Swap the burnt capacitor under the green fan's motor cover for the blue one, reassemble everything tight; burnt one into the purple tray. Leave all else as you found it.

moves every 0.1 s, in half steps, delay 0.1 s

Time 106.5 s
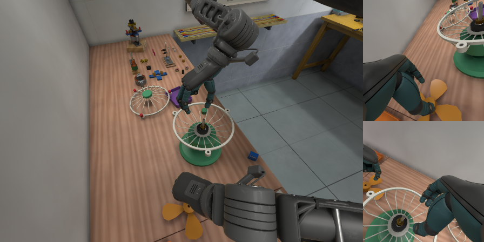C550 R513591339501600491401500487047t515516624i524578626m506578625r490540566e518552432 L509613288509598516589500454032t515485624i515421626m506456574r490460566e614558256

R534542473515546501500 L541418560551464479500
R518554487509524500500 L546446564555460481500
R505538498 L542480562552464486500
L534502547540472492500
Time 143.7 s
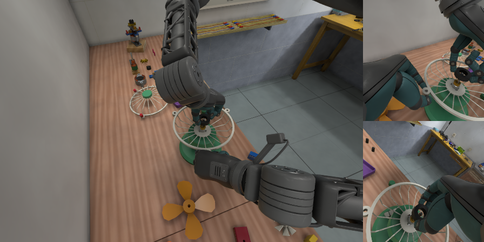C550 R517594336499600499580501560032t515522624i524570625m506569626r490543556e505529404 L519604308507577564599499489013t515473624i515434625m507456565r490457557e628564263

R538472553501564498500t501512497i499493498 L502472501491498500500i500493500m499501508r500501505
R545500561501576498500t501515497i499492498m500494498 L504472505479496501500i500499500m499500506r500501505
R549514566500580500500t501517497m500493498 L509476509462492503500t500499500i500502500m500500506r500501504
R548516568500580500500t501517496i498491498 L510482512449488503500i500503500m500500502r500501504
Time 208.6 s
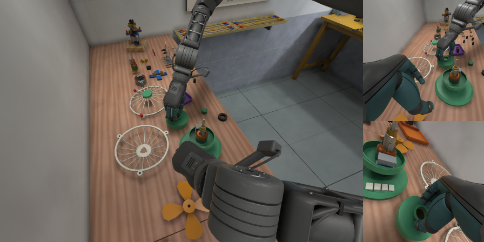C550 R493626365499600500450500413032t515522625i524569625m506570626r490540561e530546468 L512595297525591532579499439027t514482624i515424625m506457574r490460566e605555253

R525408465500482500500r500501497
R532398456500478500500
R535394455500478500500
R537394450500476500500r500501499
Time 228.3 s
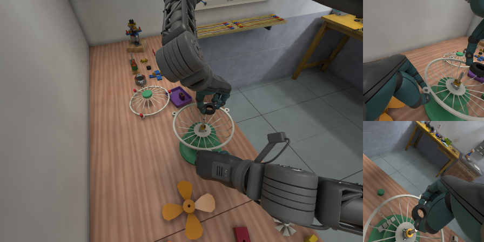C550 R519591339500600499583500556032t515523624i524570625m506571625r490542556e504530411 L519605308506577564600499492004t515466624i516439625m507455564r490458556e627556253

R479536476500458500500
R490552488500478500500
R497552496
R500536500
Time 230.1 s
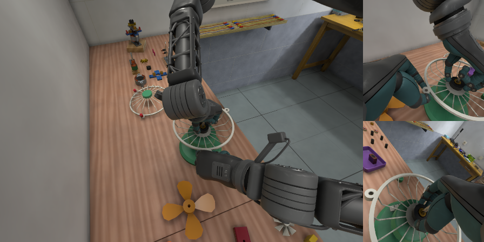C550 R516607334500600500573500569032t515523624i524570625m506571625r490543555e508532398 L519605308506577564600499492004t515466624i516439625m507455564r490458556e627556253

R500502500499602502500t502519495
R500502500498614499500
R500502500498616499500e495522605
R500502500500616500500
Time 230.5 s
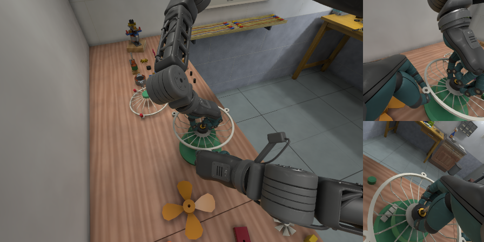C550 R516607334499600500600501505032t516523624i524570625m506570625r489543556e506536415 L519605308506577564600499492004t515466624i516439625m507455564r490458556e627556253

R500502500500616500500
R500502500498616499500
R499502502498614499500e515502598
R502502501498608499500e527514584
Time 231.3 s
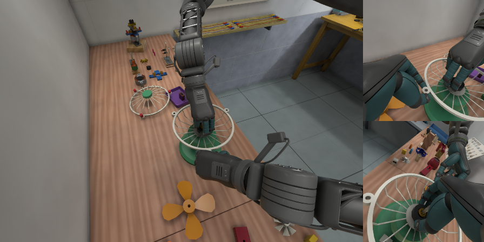C550 R515607334499600500509500400032t515522624i524569625m506570625r489543556e520550448 L519605308506577564600499492004t515466624i516439625m507455564r490458556e627556253

R501502498500606500500
R501502498499612502500
R501500498499616502500
R501500498499618502500t502520495i499491498m500492497
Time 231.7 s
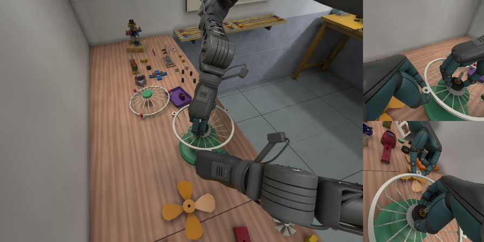C550 R515607335500600500447500415032t515522624i524569625m506570625r489543556e533561446 L519605308506577564600499492004t515466624i516439625m507455564r490458556e627556253

R501502498499618502500e578556410
R500502500500618500500e561540399
R500500500502618501500e553526390
R500500500502604501500
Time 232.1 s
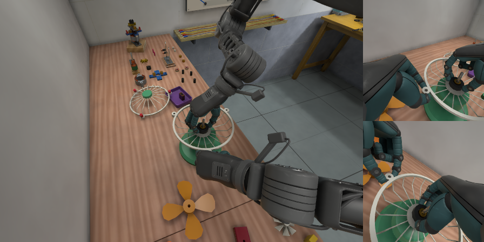C550 R515607335500600499402500481032t514523624i524569625m506570625r489543556e548572430 L519605308506577564600499492004t515466624i516439625m507455564r490458556e627556253

R503500499502562501500
R502500501502524501500
hold
Rt504520495m500491497
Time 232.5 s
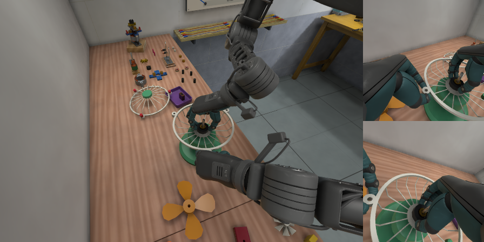C550 R515607335500600500404500530032t514523624i524569625m506570625r489543556e555574416 L519605308506577564600499492004t515466624i516439625m507455564r490458556e627556253

hold
Rt504518496 Lt502493498m500500499
R500500500500498500500t501508498i499496499m500496499
R500500500500496500500t499500500i500501500m500501500
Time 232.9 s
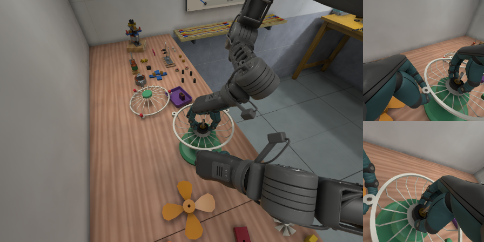C550 R515607335500600500404500530032t515523624i524569625m506570625r489543556e555574416 L519605308506577564600499492004t515466624i516439625m507455564r490458556e627556253

R500498500500482500500t499497500i500503500m500503500
R500496500500462500500t499496500i500504500m500505500
R498496499500432500500t500496500i500504500e459488567
R498496499500406500500m500502500r500499501
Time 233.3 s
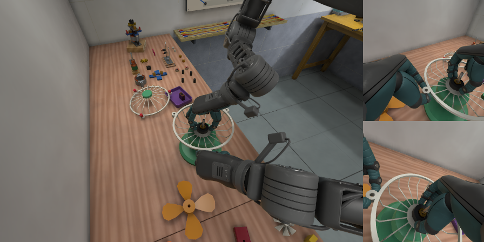C550 R516607335500600500401500517038t514520624i524572625m506574625r489543556e554574420 L519605308506577564600499492004t515466624i516439625m507455563r490458556e627556253

R499498502500390500500i500502500r500499505
R501500503498384499500t501499500r501497506e426452599
R502500501499384497500m500501500r501497507
R499498502499386497500r500499505
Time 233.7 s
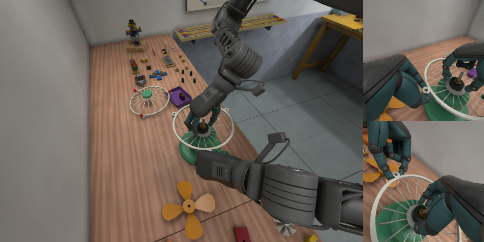C550 R516607334499600501421500438043t514517624i524576625m506576625r490541561e537564442 L519605308506577564600499492004t515466624i516439625m507455563r490458556e627556253

R498498499498390499500r500500504e418424545
R497500501498394499500
R497498501498400499500
R497498501499404497500r500500501
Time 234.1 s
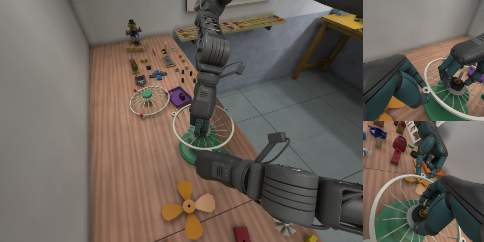C550 R515607334499600500487500401044t515517624i524576625m506577625r490540565e521550448 L519605308506577564600499492004t515466624i516439625m507455563r490458556e627556253

R498498499499406497500
R498498499499404497500
R498500499499402497500
R500500500500396500500
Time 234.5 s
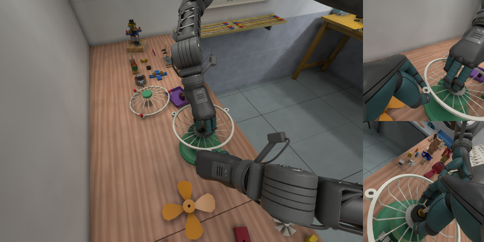C550 R515606334499600500544500410044t515517624i524576625m506577625r490540566e513543442 L519605308506577564600499492004t515466624i516439625m507455563r490458556e627556253

R501498498500390500500
R501498498500386500500e478480394
R498500499500386500500
R498500499500384500500e490470389
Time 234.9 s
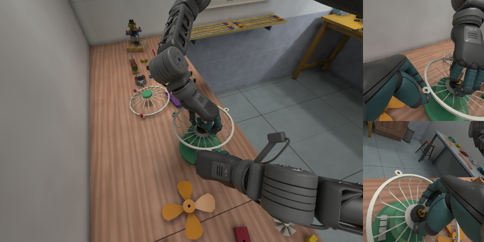C550 R516606334500600499594500465044t515517624i524576625m506577625r490540566e508540424 L519605308506577564600499492004t515466624i516439625m507455563r490458556e627556253

R500500500502384501500e495464392
R500500500502384501500
R499502502502386501500
R500504500502414501500
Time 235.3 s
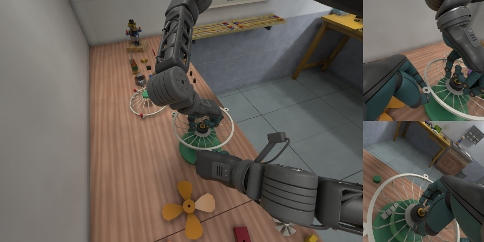C550 R516606334500600499589500545044t515517624i524576625m506577625r490540566e508534403 L519605308506577564600499492004t516466624i516439625m507455563r490458556e627556253

R500502500501456503500
Re497492492
hold
hold
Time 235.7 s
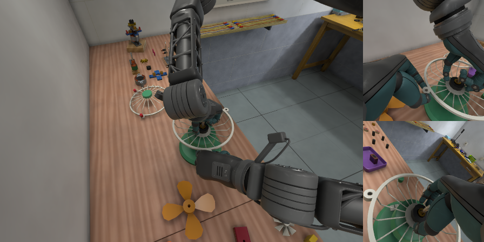C550 R516607334500600500565501576044t515517624i524576625m506577625r490540566e509531396 L519605308506577564600499492004t516466624i516439625m507455563r490458556e627556253

R501500498
hold
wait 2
R500502500
hold
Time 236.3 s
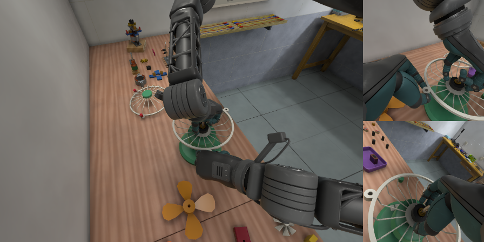C550 R516607334500600500565501576044t515517624i524576625m506577625r490540566e509531396 L519605308506577564600499492004t516466624i516439625m507455563r490458556e627556253

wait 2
R500502500t500505500i500495500m500496500
R501502503500502500500
R501502503500504500500m500496500
R500502500500510500500t500504500i500495500m500496500
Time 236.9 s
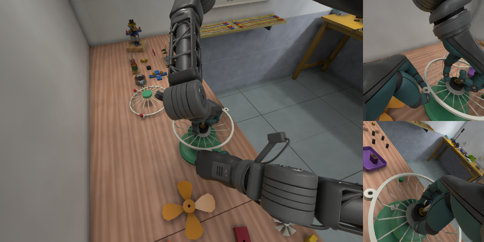C550 R516607334500600500566501575038t515520624i524573625m506574625r490540566e509531396 L519605308506577564600499492004t516466624i516439625m507455563r490458556e627556253

R498500499500524500500t500499500i499500500m500496500 Lt500493498
R500500500500544500500m500496500
R499502502500574500500t501507499i499496499m500498499r500500499
R500502500500598500500t501514498i499493499m500496499r500500497e491520574
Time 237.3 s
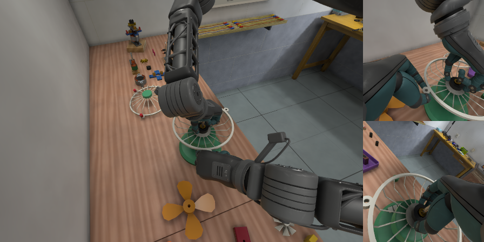C550 R516607334499600500578501563036t514520624i524572625m506571625r490540566e508533399 L519605308506577564600499492004t515466624i516439625m507455563r490458556e627556253

R499500502500612500500t501513498
R499500502498616499500t502513497i499493498m500495498r500500497
R501500503498616499500t503515497i499491498m500493498r500500497e504520610 L502500501
R500500500498614499500t503517496
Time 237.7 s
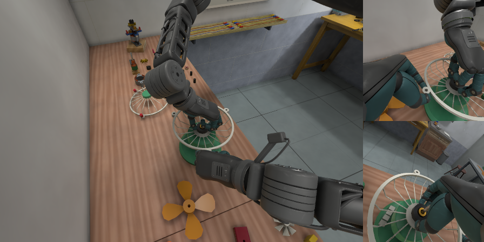C550 R515608334499600500600501493033t514523624i524571625m506570625r490540563e507538416 L519605308506577564600499492004t515466624i516439625m507455563r490458556e627556253

R500500500498612499500t504519495i499490498m500492497r500500497
R502500501498612499500r500501497
R503500499498608499500t503520495i499488497m500491497e537530585
R505498498498604499500r500501497e568564569
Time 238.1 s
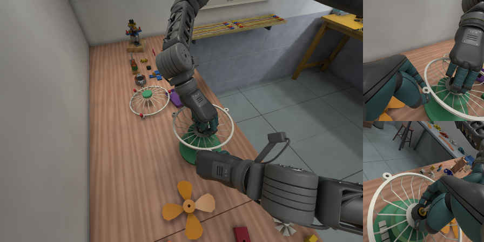C550 R515607335500600500557501418032t514523624i524571625m506570624r490541559e512542441 L519605308506577564600499492004t515466624i516439625m507455563r490458556e627556253

R505498498498604499500e598590551
R504500497499606502500e602586530
R502500496499608502500i498489498r500501499
R502498496499610502500
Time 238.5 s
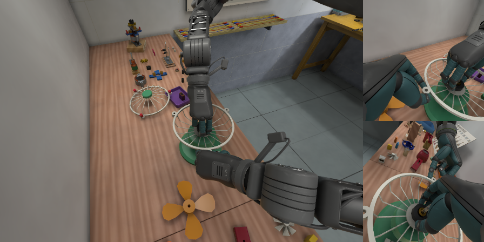C550 R515608335500600500496500400032t513523624i524570625m506569625r490542557e526555448 L519605308506577564600499492004t515466624i516439625m507455563r490458556e627556253

R502498496499614502500
R502500496499616502500
R500498496502616501500
R499500497502616501500t505521495r500501500e576544402
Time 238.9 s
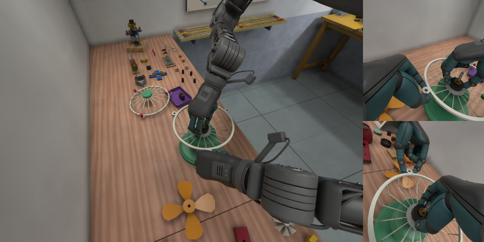C550 R515608335500600499426500433032t513523624i524570625m506569625r490543556e545569442 L519605308506577564600499492004t515466624i516439625m507455563r490458556e627556253

R499500497502618501500e560528393
R499498497501616503500
R501498498502592501500
R502498496502548501500
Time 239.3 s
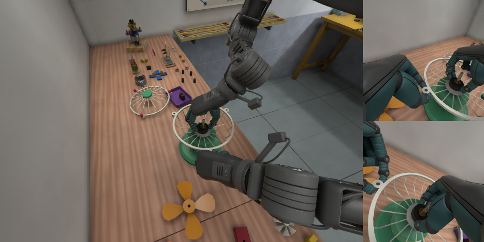C550 R515608335500600499400500508032t514522624i523569625m506569624r490543556e559575422 L519605308506577564600499492004t515466624i516439625m507455563r490458556e627556253

hold
hold
R501498498502500501500 Lt502492498i501508498
Lt502491498r500499500
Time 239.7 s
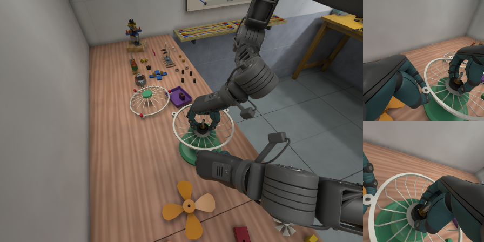C550 R515608335500600500404500529032t514522624i524570626m506569625r490543556e563576415 L519605308506577564600499492004t515466624i516439625m507455563r490458556e627556253

Rt504518496i499490498m500494499
R499500497500498500500t502509498i499495499m500497499 Lm500500499
R499500497500496500500t499500500i500499500m500499500 Lt502489497i502510497
R499498497500484500500t500498500i500502500m500502500 Lt502488496i502512496r500500499
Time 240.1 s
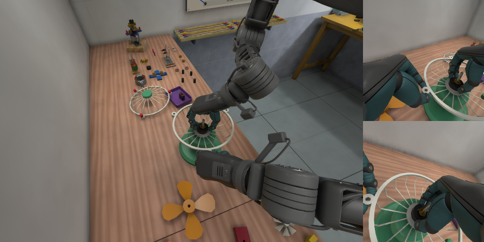C550 R515608335500600500404500529034t514522624i523571626m506570625r490543556e563576415 L519605308506577564600499492003t515465624i515439625m507455563r490457556e627556253

R501494498500466500500t500496500i500504500m500504500 Lt502486495i502514495
R500494500500438500500t501495500i500506500m500506500r500499502e463496562 Lt502485494i502516494
R499496502500410500500t501496500m500506500r500499505 Lt502487496i502513496
R499500502500392500500t501498500r500499505e432474605 Lt502493498i501508498
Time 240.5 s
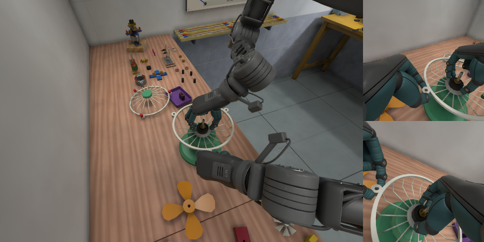C550 R515607335499600500401499488044t514517625i524576626m506576625r490543558e556575427 L519605308506577564600499492003t515465624i515439625m507455563r490457555e627556253

R501500503501386498500t501500500m500501500r500499505 Lt502494499i501506499
R502500501501384498500r500499505 Lt502493498i501507498r500500501
R499500502498384499500t500501500i500499500r500498504e410438575 Lt501493498i501506498m500500501
R499500502498386499500r500499503
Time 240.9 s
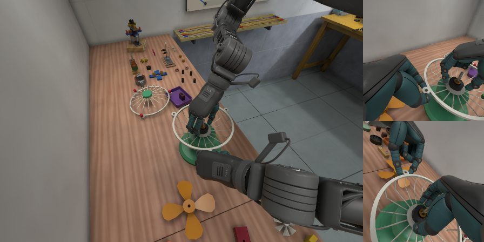C550 R516607334499600501440500420045t515517625i524577626m506577625r490541564e539565444 L519605308506577564600499492004t515466624i515439625m507455563r490457556e627556253

R496500503498388499500
R498498499499392497500
R497498501499396497500
R500500500499396497500e428442465
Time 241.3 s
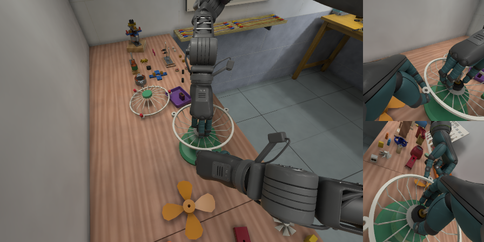C550 R515607334499600500513501401044t515517625i524576626m506577625r490541566e522552446 L519605308506577564600499492004t515465624i515438625m507455563r490457556e627556253

R500502500499392497500e426436444
R497500501500388500500
R496498500500386500500
R501500498501384498500e473480396
